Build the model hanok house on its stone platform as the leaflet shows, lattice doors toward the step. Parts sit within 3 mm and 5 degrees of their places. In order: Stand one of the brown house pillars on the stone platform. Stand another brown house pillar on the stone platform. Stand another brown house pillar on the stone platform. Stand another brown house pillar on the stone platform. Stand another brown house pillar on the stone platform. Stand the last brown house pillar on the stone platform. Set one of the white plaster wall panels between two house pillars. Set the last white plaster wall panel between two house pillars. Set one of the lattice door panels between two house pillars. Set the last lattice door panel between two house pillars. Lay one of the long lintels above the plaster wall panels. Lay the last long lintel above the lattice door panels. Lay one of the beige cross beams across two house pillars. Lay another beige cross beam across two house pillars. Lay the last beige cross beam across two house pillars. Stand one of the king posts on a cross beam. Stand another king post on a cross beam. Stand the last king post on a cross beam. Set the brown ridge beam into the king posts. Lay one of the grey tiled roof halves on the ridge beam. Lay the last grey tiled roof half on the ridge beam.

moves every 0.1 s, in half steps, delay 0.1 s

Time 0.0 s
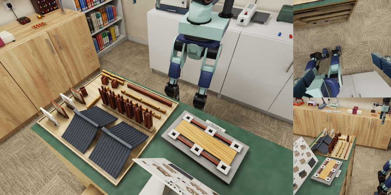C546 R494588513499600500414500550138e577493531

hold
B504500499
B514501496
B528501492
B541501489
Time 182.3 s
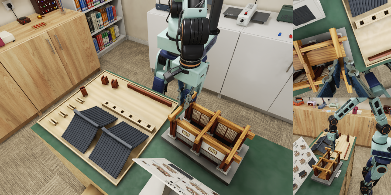C546 R526627362499600500426499568011e533506434

R500498500499500498500
R500500500
hold
hold
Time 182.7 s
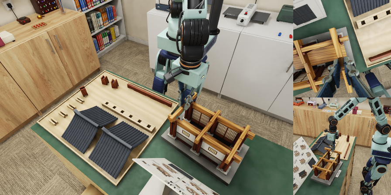C546 R527627361499600499426500568011e533507434

R501504502
R500508503500500497500
R500510503
R498508501
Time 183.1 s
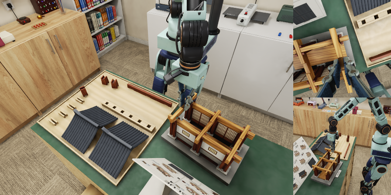C546 R527628361500600499426501568011e533507433

R500508500
R500510500
R500512500
R500510500
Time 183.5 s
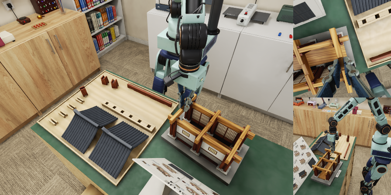C546 R526630361501600499426501568011e533508432

R500510500
R500510500
R500510500
R500508500
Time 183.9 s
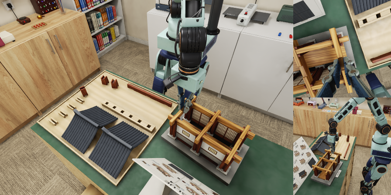C546 R527632361501600499426501568011e532508431

R500510500
R500510500
R500510500
R500508500
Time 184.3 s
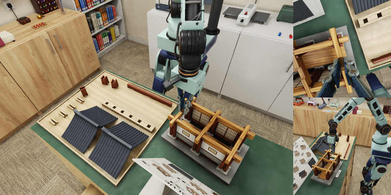C546 R527634361501600499426501568011e532509430

R500506500
hold
hold
R500502500502500499515
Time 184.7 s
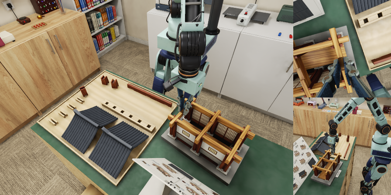C546 R527635362500600499426501568011e532509430

hold
hold
hold
hold
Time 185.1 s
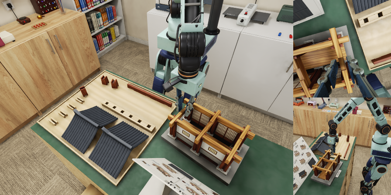C546 R527635362501600500426501568026e532510429

hold
R498476501
R494456505500502500516
R480456517498508501500
R465468533501516502500
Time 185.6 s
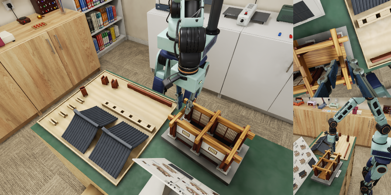C546 R526630362501600500427501568027e532508432

R445478550501524502500
R432488566500528500500
R424494572500530500500
R422500573503528500500
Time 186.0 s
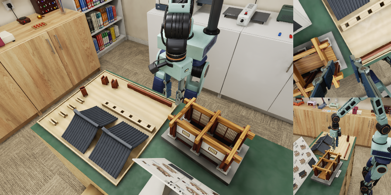C546 R515625372500600499439501579042e531503441

R422504573503526500500
R420508574501526502500
R422510575500526500500
R420512574500526500500
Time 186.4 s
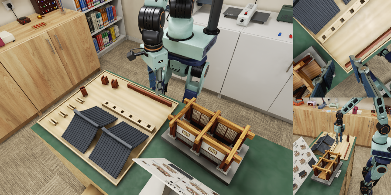C546 R498626388500600499456501590042e527500449

R422514573501524502500
R424516572501524502500
R424518572501524502500
R424520572501524502500
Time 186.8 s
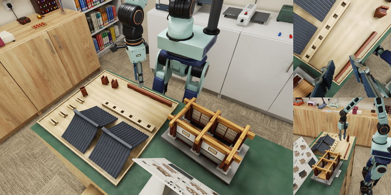C546 R480629404500600499474501597042e522499453

R424522572501526502500
R424526572503526500500
R422528570501526502500
R425532570501528502500
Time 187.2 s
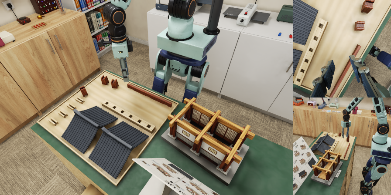C546 R464634420500600500493500600042e515501453

R430536567501528502500
R438542558501526502500
R454542542501520502500
R473540527500514500500
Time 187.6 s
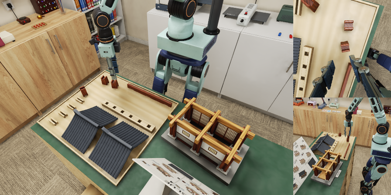C546 R448642434500600500514500599042e503506452

R487524512
hold
hold
hold
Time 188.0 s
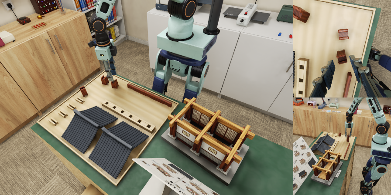C546 R444647438500600500520500598042e497509451

R500512500
R500524500
R499534498
R499536498
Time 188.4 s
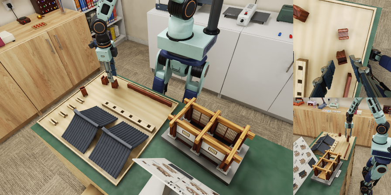C546 R444650438500600500519500598042e496510450

R500536500
R500534500
R500526500
R500518500
